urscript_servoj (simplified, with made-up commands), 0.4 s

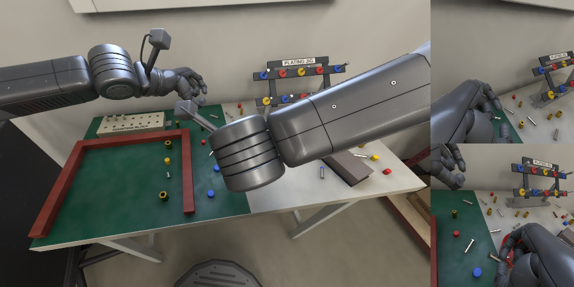R joints 131 14 -104 128 75 -86 148, 402 10 70, 13 26 -96, 89 -46 -1, 0, tips 18 37 106, 20 53 108, 7 44 63, -10 41 57, -22 41 52. L joints 118 54 -100 116 70 -39 92, 542 87 137, 8 -68 -73, -100 -5 -6, 12, tips 18 -28 106, 18 -66 108, 6 -43 74, -10 -40 66, -21 -39 60. Torso joints 179. Base. Camera 161 12 406, 64 9 -76, 12 -99 -2
right: servoj([2.2893, 0.2437, -1.8235, 2.2397, 1.3108, -1.4940, 2.5805])
right: rq_move(255)
right: set_thumb([0.018, 0.037, 0.106])
right: set_index([0.020, 0.053, 0.108])
right: set_middle([0.007, 0.044, 0.063])
right: set_ring([-0.010, 0.041, 0.057])
right: set_little([-0.022, 0.041, 0.052])
left: servoj([2.0620, 0.9461, -1.7492, 2.0250, 1.2302, -0.6885, 1.6143])
left: rq_move(224)
left: set_thumb([0.018, -0.028, 0.106])
left: set_index([0.018, -0.066, 0.108])
left: set_middle([0.006, -0.043, 0.074])
left: set_ring([-0.010, -0.040, 0.066])
left: set_little([-0.021, -0.039, 0.060])
set_torso([0.179])
set_base([0.000, 0.000, 0.0000])

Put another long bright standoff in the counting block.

right: servoj([2.0701, 0.5299, -1.8408, 2.0452, 0.8681, -0.8461, 2.2726])
right: rq_move(254)
right: set_thumb([0.019, 0.042, 0.103])
right: set_index([0.020, 0.048, 0.105])
right: set_middle([0.007, 0.045, 0.062])
right: set_ring([-0.010, 0.043, 0.056])
right: set_little([-0.022, 0.042, 0.051])
left: servoj([2.0567, 0.9494, -1.7443, 2.0268, 1.2295, -0.6901, 1.6121])
left: rq_move(225)
set_base([0.000, 0.000, 0.0001])
